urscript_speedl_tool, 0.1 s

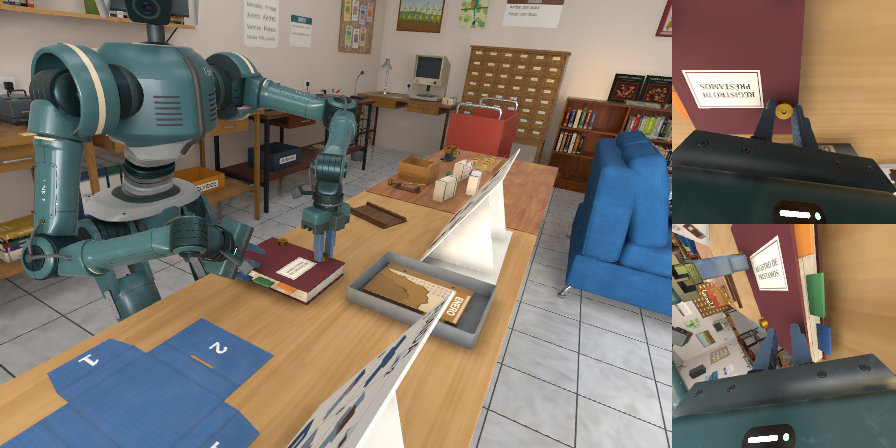R -143 435 791, 43 55 72, -27 83 -48, 19. L 6 444 846, 0 100 0, 69 0 72, 23. Base. Camera 493, 3 40 92, 100 -8 0

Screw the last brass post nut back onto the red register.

speedl(in_tool([0.000, 0.000, 0.000, 0.00, 0.00, 0.00]), a=5) # right
rq_move(208) # right
speedl(in_tool([0.000, 0.000, 0.000, 0.00, 0.00, 1.68]), a=5) # left
rq_move(255) # left
set_base([0.000, 0.000, 0.00])
